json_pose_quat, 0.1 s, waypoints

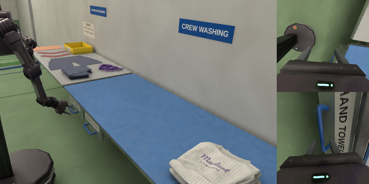R 450 -90 702, 80 0 -61, 61 -2 80, 45. L 267 206 961, 14 0 -99, 99 8 14, 80. Base. Camera -88 -1836 1629, 52 76 -39, 83 -56 2
{"right": {"position": [0.450, -0.090, 0.702], "rotation": [0.311, 0.639, 0.628, 0.317], "gripper": 0.045}, "left": {"position": [0.267, 0.206, 0.961], "rotation": [0.051, 0.675, 0.734, 0.048], "gripper": 0.080}, "base": [0.000, 0.000, 0.000]}

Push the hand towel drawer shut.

{"right": {"position": [0.415, -0.092, 0.728], "rotation": [0.311, 0.639, 0.628, 0.318]}, "left": {"position": [0.266, 0.206, 0.962], "gripper": 0.081}}
